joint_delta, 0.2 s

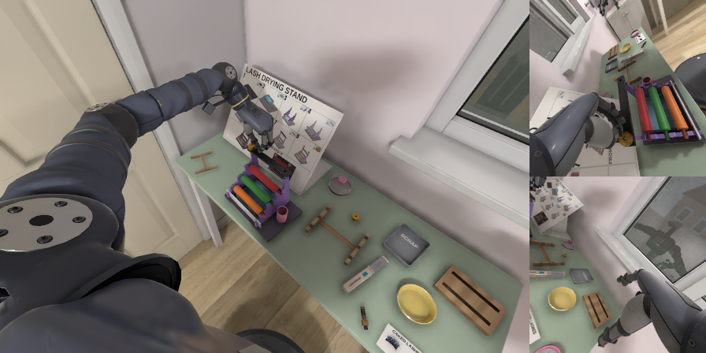R joints -51 53 36 138 58 -36 2, 378 -330 228, 32 12 -94, 88 32 34, 96, tips 15 -12 123, 24 105 125, 7 107 126, -10 40 66, -21 39 60. L joints 59 53 -61 64 110 -78 -85, 560 352 169, 2 -1 -100, -7 100 -1, 0, tips 13 -45 121, 23 -57 125, 6 -58 125, -10 -41 65, -21 -40 59. Torso joints 798. Base. Head 33 51. Camera 114 39 704, 52 34 -78, 54 -84 0

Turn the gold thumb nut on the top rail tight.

R502499499503496497504500i500501500m500500500r500500500l501500500 L498501500495500499497514t504517505i500498501m500500500r500501501l500501501 B500500500 E499500
